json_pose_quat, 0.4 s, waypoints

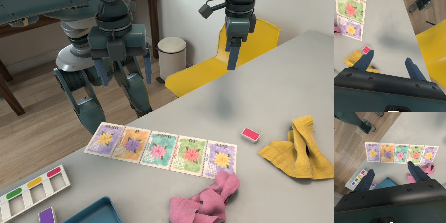R 436 -120 240, -1 0 -100, 64 76 0, 92. L 520 177 206, 1 0 -100, -65 76 0, 88. Base. Camera 824 -323 554, -54 45 -71, 67 74 -4
{"right": {"position": [0.436, -0.120, 0.240], "rotation": [0.003, -0.343, -0.939, 0.001], "gripper": 0.092}, "left": {"position": [0.520, 0.177, 0.206], "rotation": [0.003, -0.344, 0.939, 0.000], "gripper": 0.088}, "base": [0.000, 0.000, 0.000]}

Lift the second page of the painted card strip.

{"right": {"position": [0.467, -0.112, 0.210], "rotation": [0.000, -0.576, -0.817, 0.000], "gripper": 0.034}, "left": {"position": [0.519, 0.166, 0.185], "rotation": [0.000, -0.576, 0.817, -0.003], "gripper": 0.044}}
